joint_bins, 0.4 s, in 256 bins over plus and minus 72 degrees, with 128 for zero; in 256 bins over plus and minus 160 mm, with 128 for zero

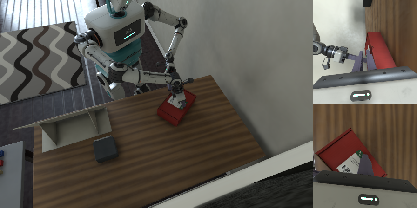R joints 95 6 -111 63 97 -55 5, 618 23 96, 28 21 -94, 78 -62 9, 0. L joints 41 56 -85 118 -60 -21 33, 474 43 116, 67 -72 -16, -23 0 -97, 13. Torso joints 354. Base. Camera 867 -545 1042, -34 40 -85, 72 69 3

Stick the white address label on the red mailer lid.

136 134 126 145 127 128 138 0 125 143 128 144 127 126 128 26 127 128 128 128
